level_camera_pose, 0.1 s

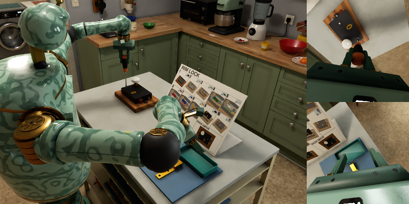R 162 624 738, 56 81 16, 26 1 -97, 70. L -160 558 1375, 0 100 -1, -98 0 19, 28. Base. Camera 797, 0 52 86, 100 0 0
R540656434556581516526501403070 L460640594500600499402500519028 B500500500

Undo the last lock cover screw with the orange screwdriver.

R541656435 L460640594500600499404500471000
